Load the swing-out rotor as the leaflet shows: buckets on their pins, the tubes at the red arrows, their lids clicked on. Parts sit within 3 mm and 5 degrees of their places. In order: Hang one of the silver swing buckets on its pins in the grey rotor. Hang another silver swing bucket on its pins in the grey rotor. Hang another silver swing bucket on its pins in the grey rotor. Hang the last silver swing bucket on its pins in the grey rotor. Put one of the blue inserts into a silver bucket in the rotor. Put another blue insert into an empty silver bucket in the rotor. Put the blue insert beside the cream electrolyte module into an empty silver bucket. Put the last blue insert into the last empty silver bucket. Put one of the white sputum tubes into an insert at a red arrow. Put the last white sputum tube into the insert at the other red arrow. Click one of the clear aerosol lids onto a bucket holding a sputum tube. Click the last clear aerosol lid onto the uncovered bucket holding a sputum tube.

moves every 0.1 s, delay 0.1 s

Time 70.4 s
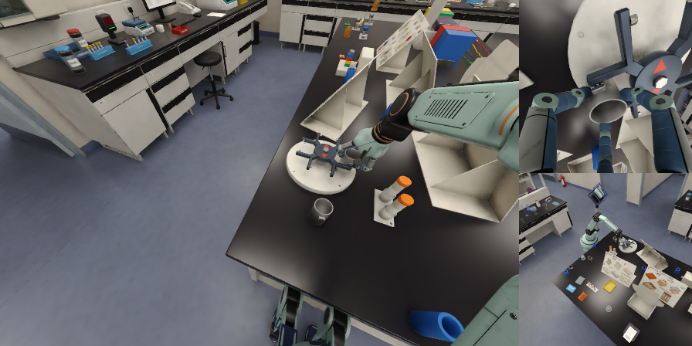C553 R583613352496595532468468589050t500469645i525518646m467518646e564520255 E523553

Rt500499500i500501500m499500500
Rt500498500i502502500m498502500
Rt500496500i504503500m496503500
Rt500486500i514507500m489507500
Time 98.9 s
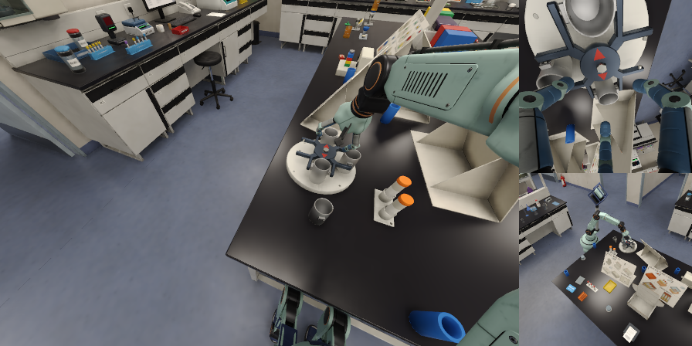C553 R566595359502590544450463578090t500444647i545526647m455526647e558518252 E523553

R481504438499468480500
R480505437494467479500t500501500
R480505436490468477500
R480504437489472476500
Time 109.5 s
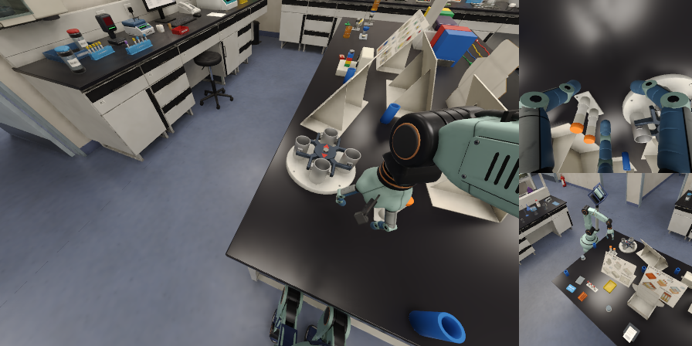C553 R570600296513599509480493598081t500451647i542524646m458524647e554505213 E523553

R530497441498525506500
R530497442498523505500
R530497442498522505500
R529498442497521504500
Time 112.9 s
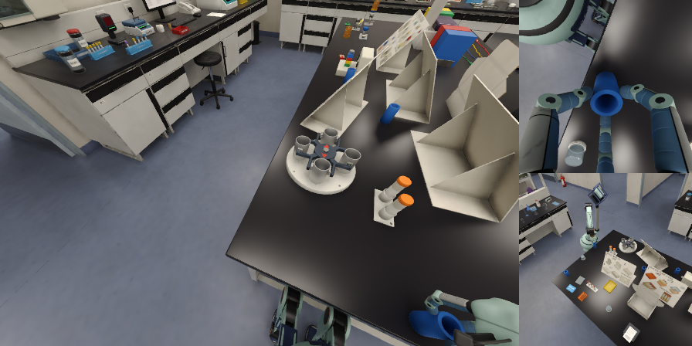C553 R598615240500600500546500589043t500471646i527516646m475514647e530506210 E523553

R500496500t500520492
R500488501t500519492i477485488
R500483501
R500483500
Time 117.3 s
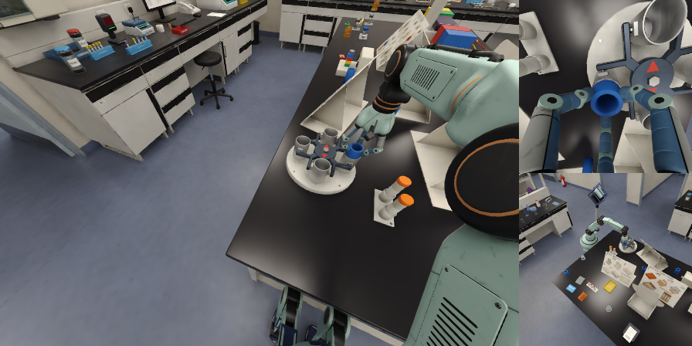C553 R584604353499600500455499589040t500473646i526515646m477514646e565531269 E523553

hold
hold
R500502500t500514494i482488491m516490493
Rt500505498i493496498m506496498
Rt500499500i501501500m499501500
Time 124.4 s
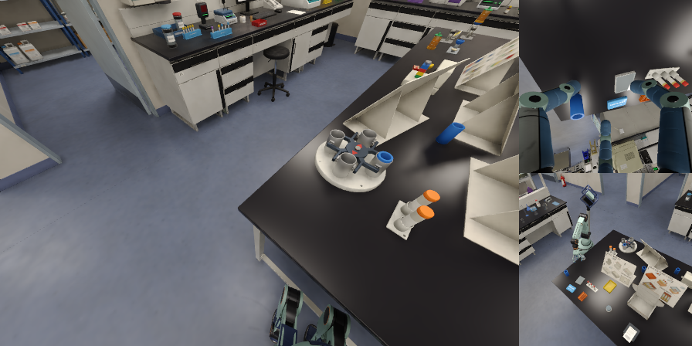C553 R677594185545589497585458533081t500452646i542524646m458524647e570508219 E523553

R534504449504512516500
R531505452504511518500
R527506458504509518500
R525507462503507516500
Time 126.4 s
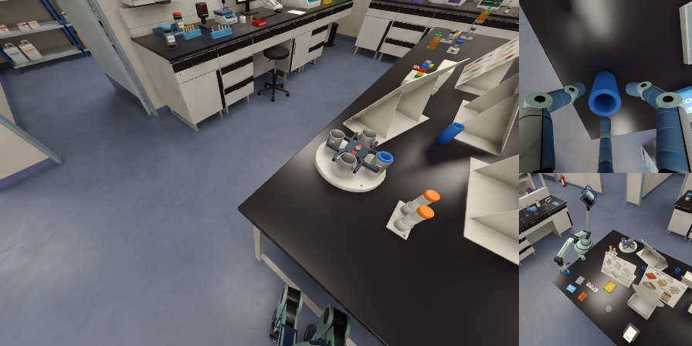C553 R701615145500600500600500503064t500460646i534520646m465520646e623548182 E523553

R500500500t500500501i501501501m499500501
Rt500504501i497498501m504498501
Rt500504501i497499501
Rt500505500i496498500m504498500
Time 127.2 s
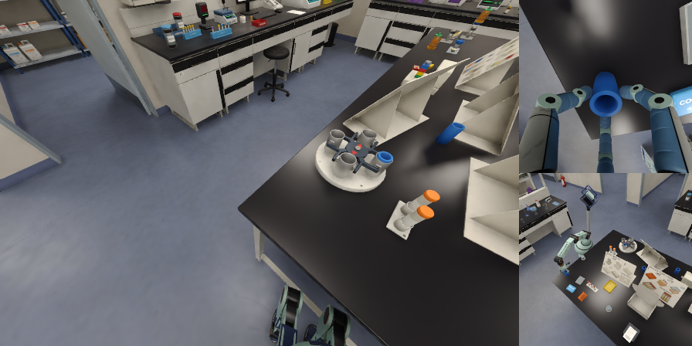C553 R701615145500600500600500503044t500471647i527515647m474515647e623547182 E523553

Rt500505498i494497498m506497498
Rt500513495i485491493m515491493
Rt500521491i477487488m523487488
R500499500t500521491i476486487m524486487
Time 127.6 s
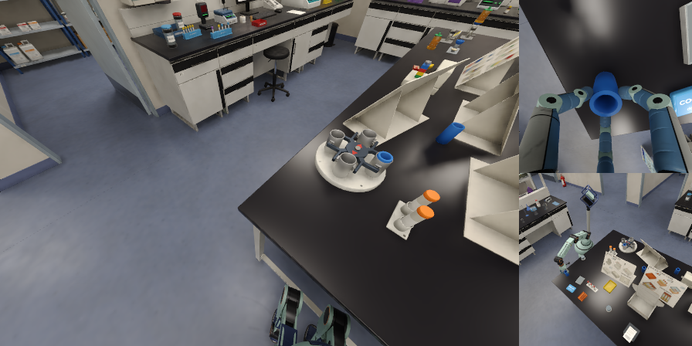C553 R701615145500600500600500503040t500472647i525514646m476514646e623548182 E523553

R500492500
R500485500
R500482500
R500484500i477485488
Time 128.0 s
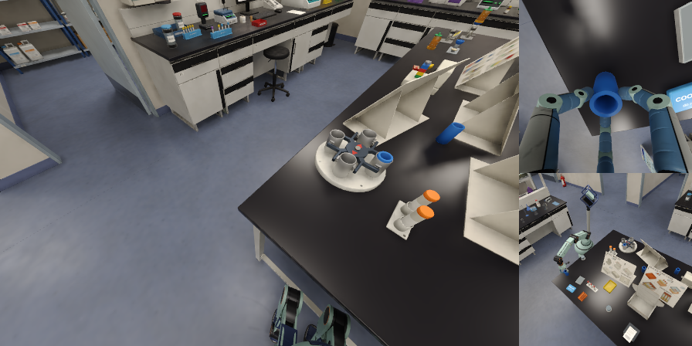C553 R701611145500600500600500503040t500472646i524515646m476514646e623547182 E523553

R500491500
hold
hold
R495498508500499499500
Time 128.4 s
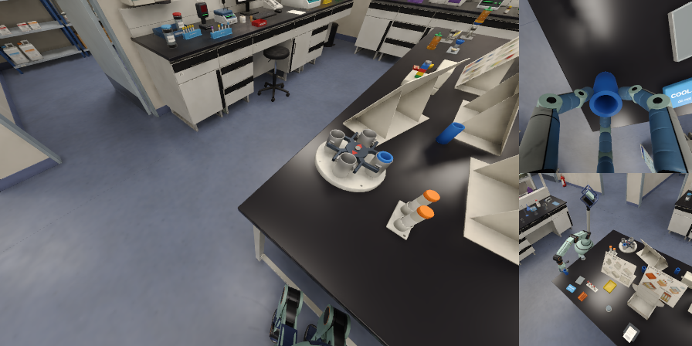C553 R701607145500600500600500503040t500472646i525514646m476514646e623547182 E523553

R488495518499498499500
R481492530499496497500
R476490539499494494500
R470488546498493491500
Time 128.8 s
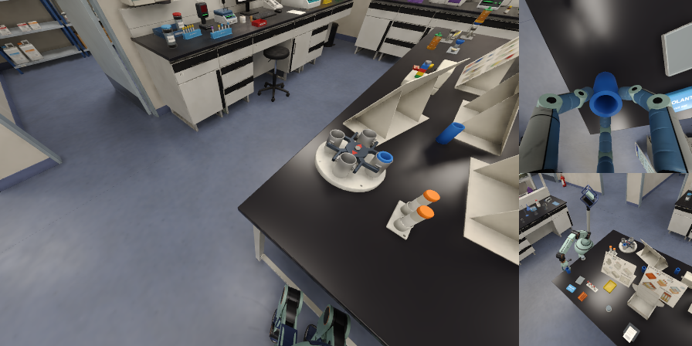C553 R695605155504600499600496508040t500472646i525514646m476514646e616537190 E523553

R467487551497491490500
R465487553498490490500
R464487555499489491500
R464487555499488494500
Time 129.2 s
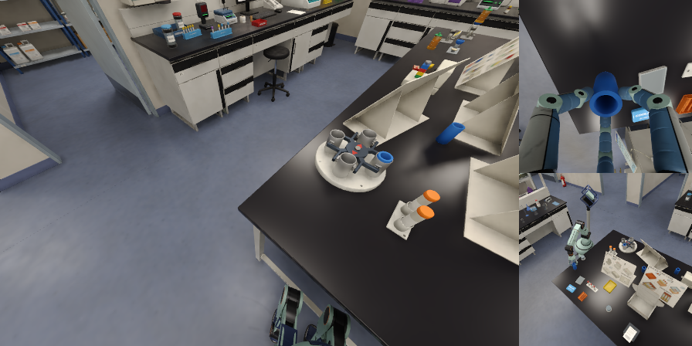C553 R682600178521598497596481522040t500472646i525514646m476514646e594517208 E523553

R466487554500488498500
R466487554500487501500
R467487554500486502500
R467487554501485503500
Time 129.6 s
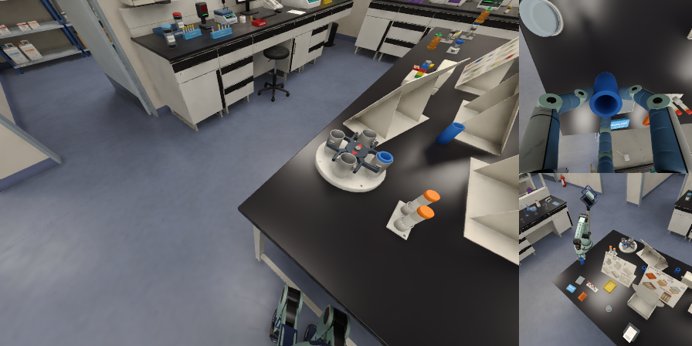C553 R666594203525597500589477541040t500472646i525514646m476514646e572509220 E523553

R467487554501485503500
R467487554501485502500
R466486556501484502500
R466486555501484502500i478484488
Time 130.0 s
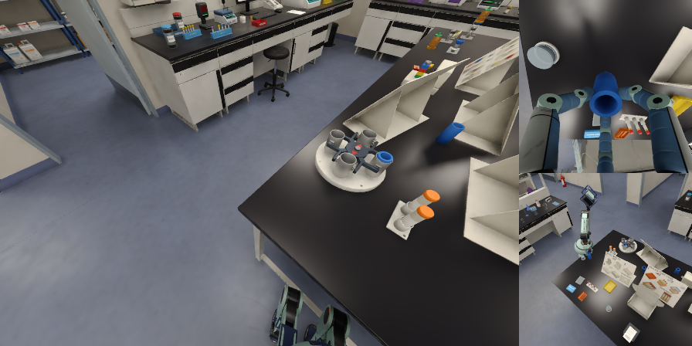C553 R652588227523597505577479560040t500472646i525514646m476514646e555507223 E523553

R467487554500483502500
R467487555501483502500
R467486556501483502500
R468486555501484501500
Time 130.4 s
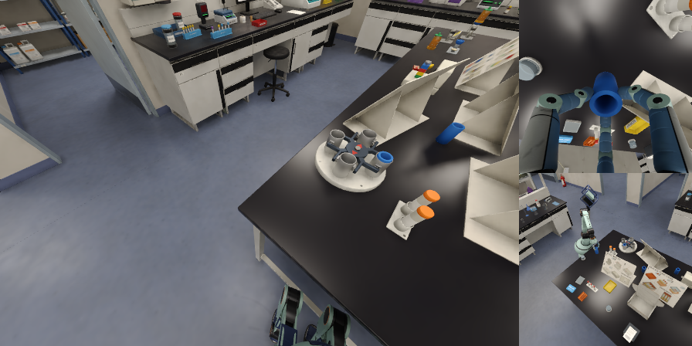C553 R637582252519598510560480577039t500472646i525514646m476514646e544506220 E523553

R468487555501484501500
R467487554501484501500
R467487555502484501500
R467486556502484501500
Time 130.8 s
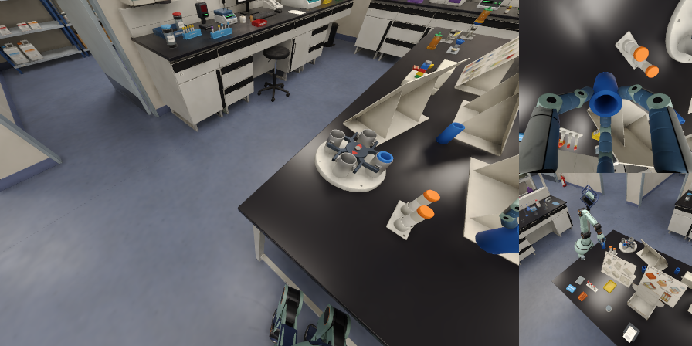C553 R622577276517597515540480590039t500472646i525514646m477514646e543505214 E523553

R467487556501484500500
R467487556502485500500
R467487556502486501500
R467487557501486501500
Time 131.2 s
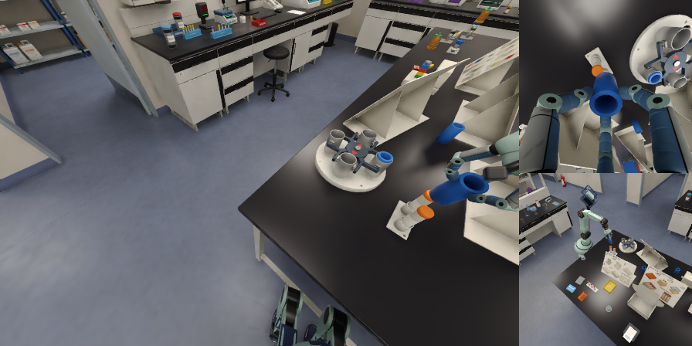C553 R607571300513597520518478596040t500472646i525514646m477514646e549505215 E523553

R468488556500486500500
R467488558498486501500
R466491558495488503500
R468501557491489504500
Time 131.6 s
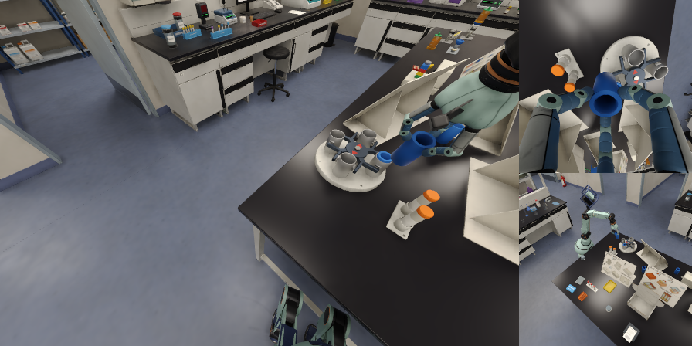C553 R592565325508598519498481598040t500472646i525514646m477514646e557508228 E523553

R469513555489490504500
R475531545490491504500
R483545531492492503500
R492541515495494501500
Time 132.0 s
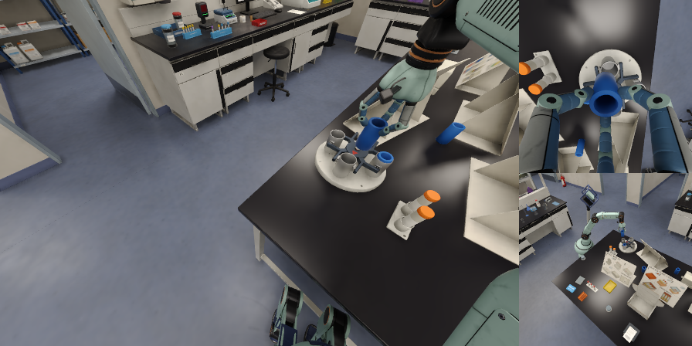C553 R579574345501600505484495599040t500472646i525514646m477514646e561520255 E523553

R497529505498497500500
R499515501
R500505500500499501500
hold
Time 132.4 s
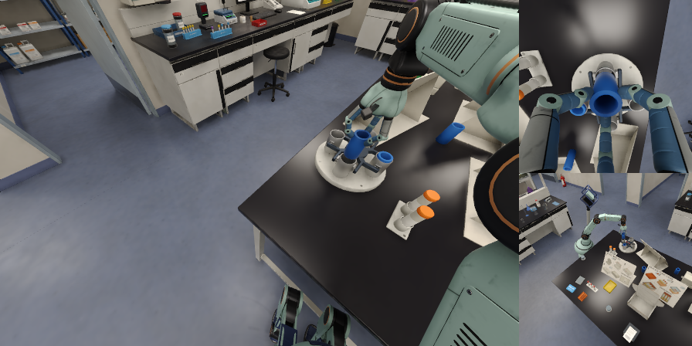C553 R578584348501600502480499598039t500472646i525514646m477514646e561525262 E523553

R501500500500500500500
R500501500
R500505500
R500508500
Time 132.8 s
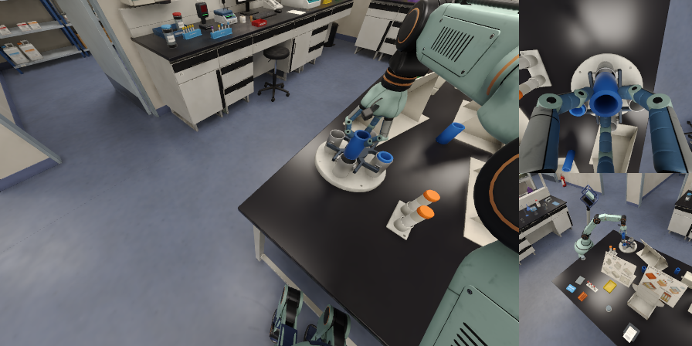C553 R578585348500600502479499598039t500472646i525514646m477514646e562525262 E523553

R500510499
R500511500
R500513500
R500516500i477485487m522485488
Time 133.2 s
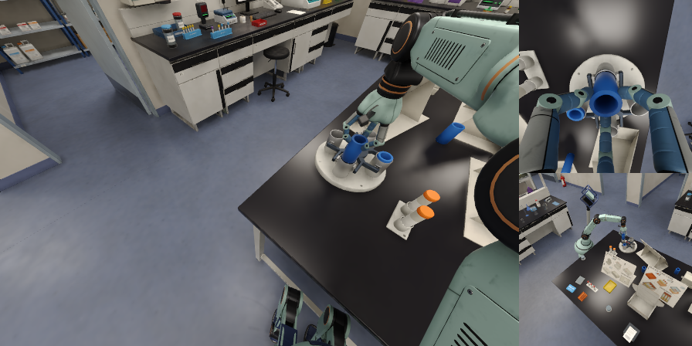C553 R578590348500600501479499598040t500472646i525514646m477514646e562525262 E523553

R500520499
R500524499
R500526500
R500524500
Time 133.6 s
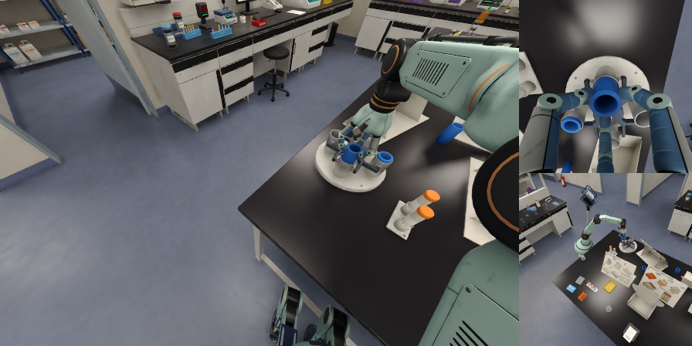C553 R578600348500600501479499598039t500472646i525514646m476513646e562525262 E523553

R500518499
R500512499
hold
R500502500
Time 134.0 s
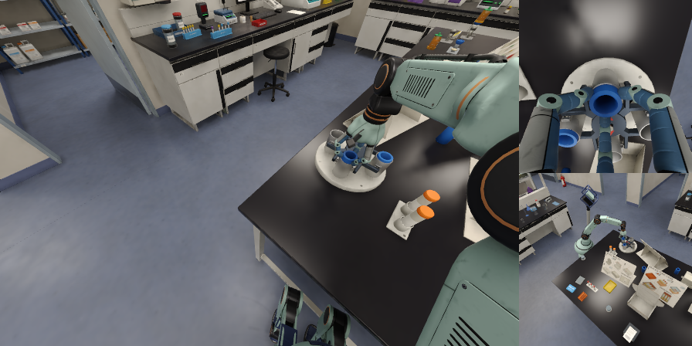C553 R578606348500600502479498598039t500472646i524514646m476513646e562526263 E523553

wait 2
Rt500510496i488492495m512493495
Rt500499500i499500500m501500500
Rt500498500i502501500m498501500
Rt500496500i503502500m497502500
R500501500t500490500i509505500m491505500
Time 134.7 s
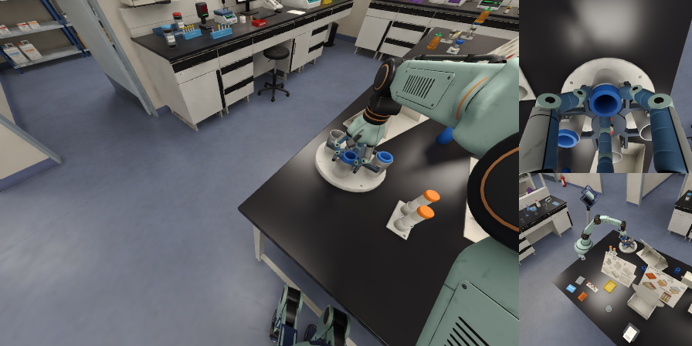C553 R578607348500600502479498598043t500470647i526515646m474514646e562526263 E523553

Rt500480500i519511500m481511500
Rt500485500i514508500
Rm491506500
Ri502501500
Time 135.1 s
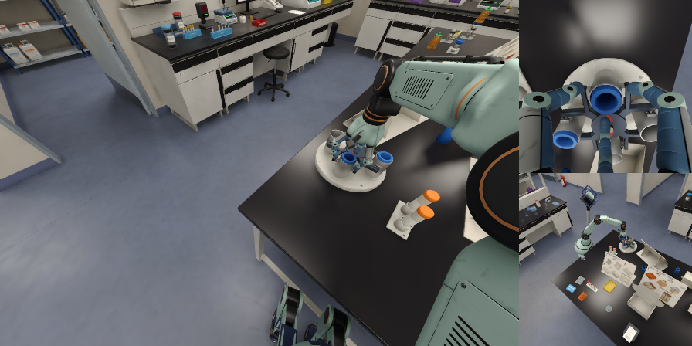C553 R578607348500600502479499598077t500453647i540523646m460523647e562526263 E523553

Rm501500500
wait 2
R498495499
R493487498502499500500
R481481495507495500500
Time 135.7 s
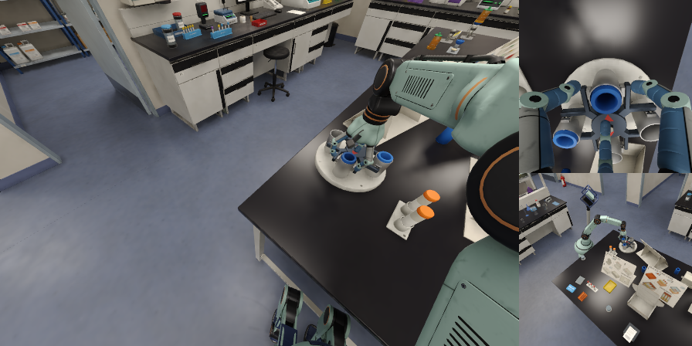C553 R578606348500600501479499598081t500452647i542525646m458524647e562526263 E523553

R465477489515491499500
R454473486520487498500
R450472484521484498500
R451474486520483497500
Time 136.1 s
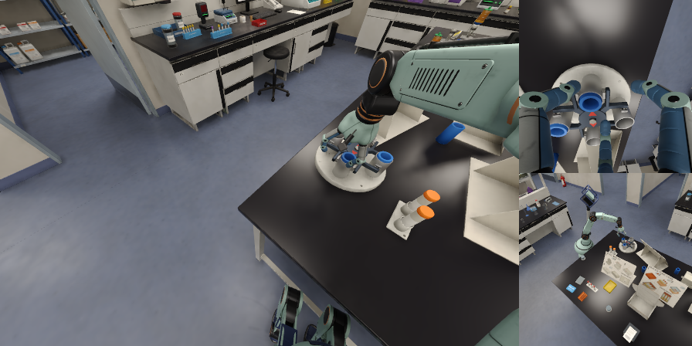C553 R564596344501598522467480592081t500452647i542525646m458524647e557515247 E523553

R454475487517485497500
R460478489513489498500
R471484492508494498500
R483491496504497499500
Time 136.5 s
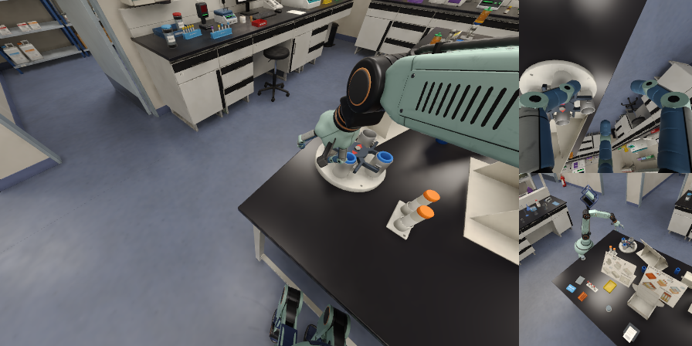C553 R544585339498589546447460575081t500452647i542525646m458524647e555507227 E523553

hold
hold
hold
B500501500
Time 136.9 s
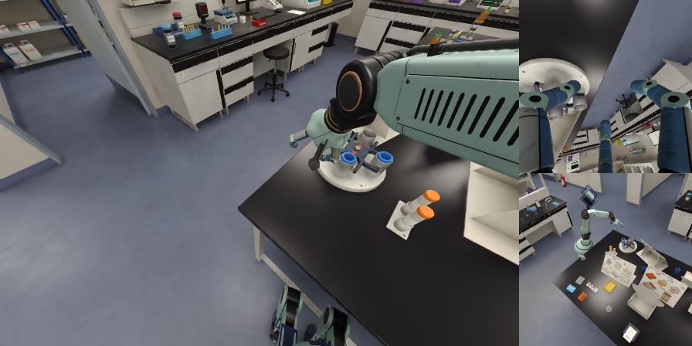C553 R539583338498587550444458572081t500452647i542525646m458524647e555507224 E523553

B500502500
B500505500
B499507500
B499509500
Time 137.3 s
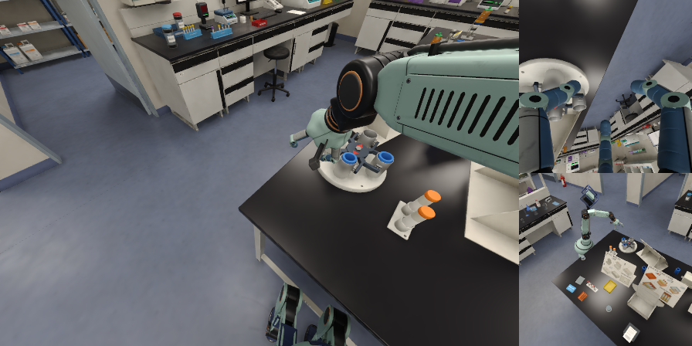C553 R539583338498587549445458572081t500452647i542525646m458524647e555507225 E523553

B499512501
B499514501
B498516501
B498518501
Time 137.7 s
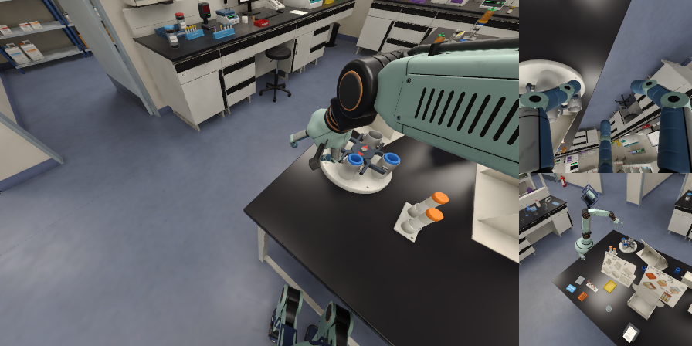C553 R539583338498587549445458572081t500452647i542525646m458524647e555507224 E523553

B498520501
B498523501
B497524501
R499500500 B497526501
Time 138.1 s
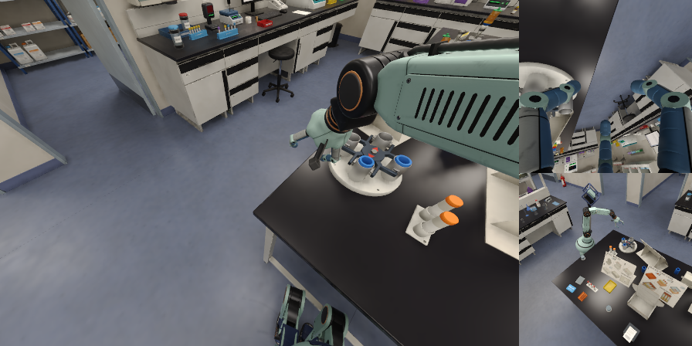C553 R539583338498587549445458572081t500452647i542525646m458524647e555507224 E523553

B497528501
B497530501
B497531501
B497532501
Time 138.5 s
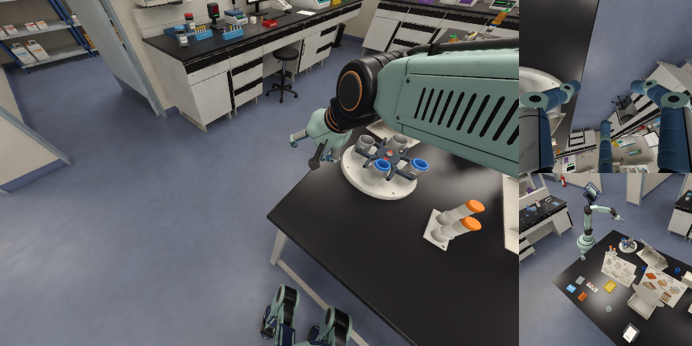C553 R539583338498587549445458572081t500452647i542525646m458524647e555507224 E523553

B497533501
B497535502
B496536502
B496537502
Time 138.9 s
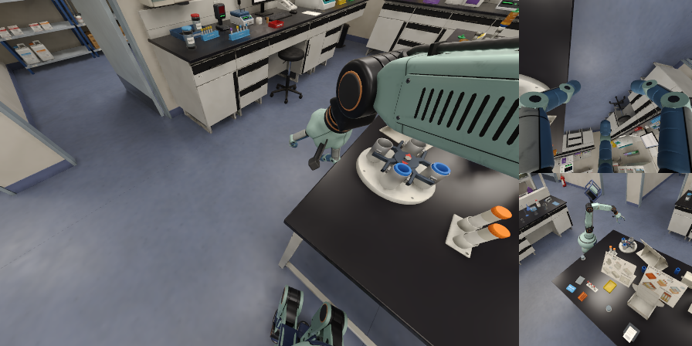C553 R539583338498587549445458572081t500452647i542525646m458524647e555507224 E523553

B496538501
B496537501
B496539502
B496539502
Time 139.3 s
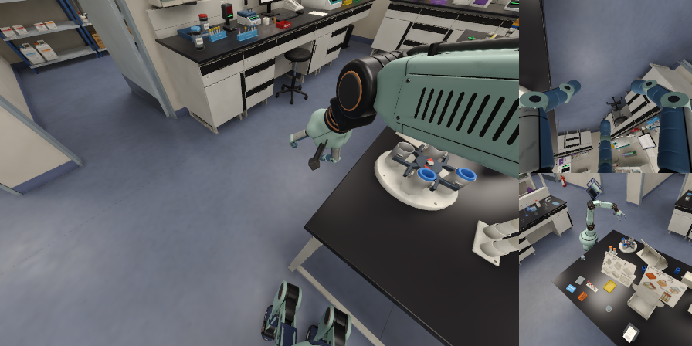C553 R539583338498587549445458572081t500452647i542525646m458524647e555507224 E523553

B496539502
B496539502
B496540502
B496539501
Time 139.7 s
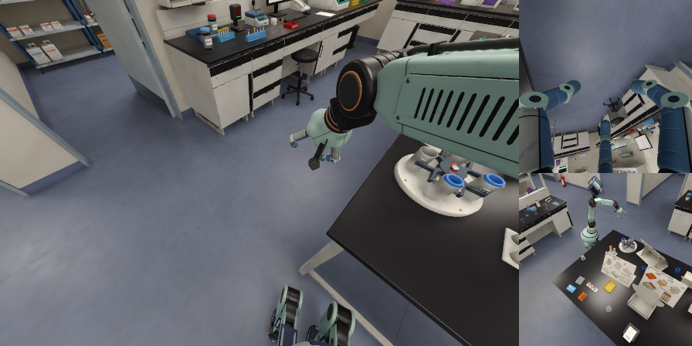C553 R539583338498587549445458572081t500452647i542525646m458524647e555507225 E523553

B496539501
B496538502
B496538502
B497537502
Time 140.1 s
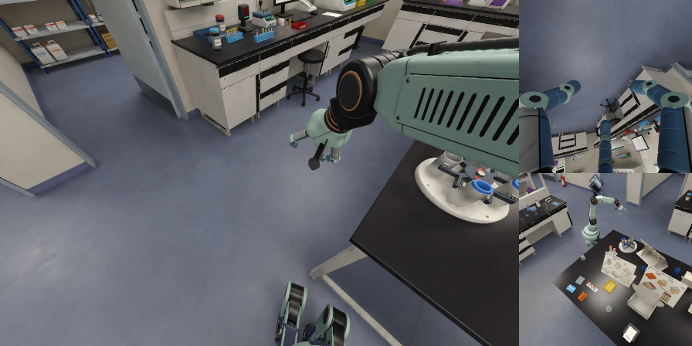C553 R539583338498587549445458572081t500452647i542525646m458524647e555507225 E523553

B497536501
B496535501
B496534502
B497533502
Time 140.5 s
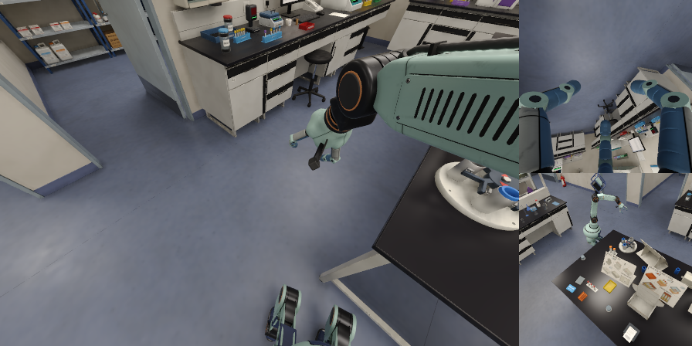C553 R539583338498587549445458572081t500452647i542525646m458524647e555507224 E523553

B497532501
B497530501
B497528501
B497526501
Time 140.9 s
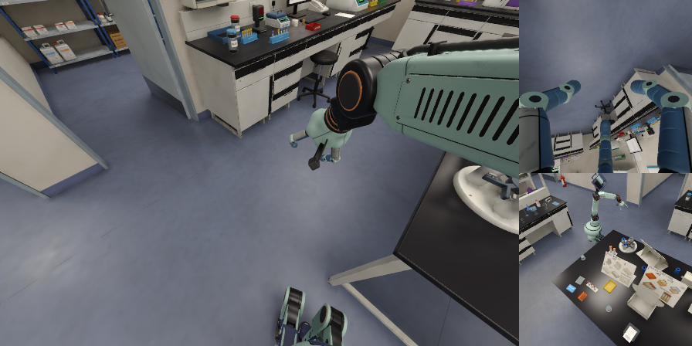C553 R539583338498587549445458572081t500452647i542525646m458524647e555507224 E523553

B497525501
B498523501
B498521501
B498519501
